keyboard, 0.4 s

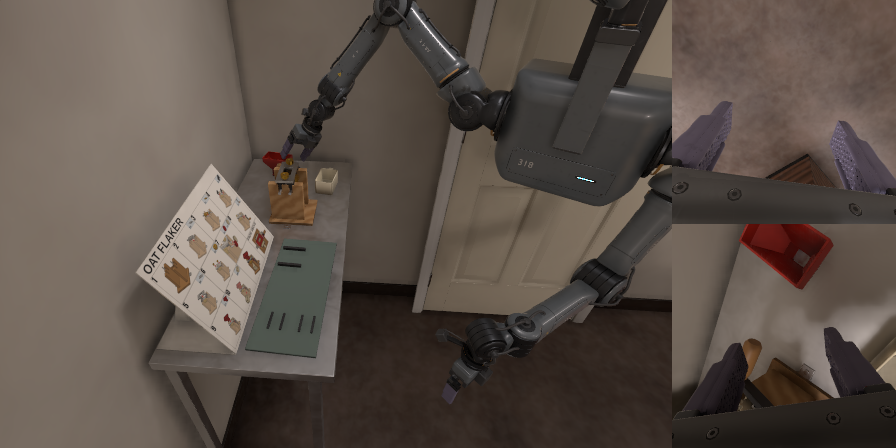R -151 630 1182, -51 85 11, 77 39 50, 74. L 323 908 473, -5 100 1, 79 3 62, 94. Base. Camera 1623, 0 63 78, 100 0 0

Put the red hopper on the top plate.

R> a21 f9 w48 i17 q21 j2
